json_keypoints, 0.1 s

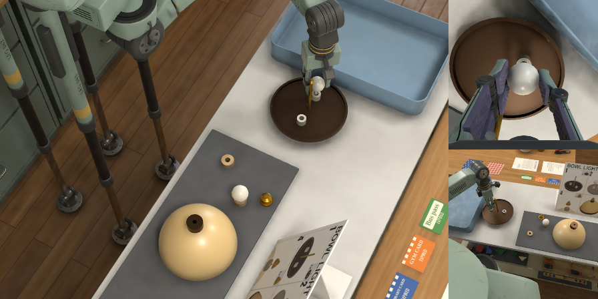R 660 150 910, 0 0 -100, 76 65 0, 37. Camera 1048 -917 2452, -28 44 -86, 87 49 -4
{"arm": {"points": [659.5, 150.2, 1030.4, 638.2, 131.8, 910.3, 681.3, 169.0, 910.4]}}

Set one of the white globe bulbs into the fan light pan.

{"arm": {"points": [659.6, 150.7, 1024.4, 642.0, 135.5, 904.3, 677.9, 166.5, 904.5]}}
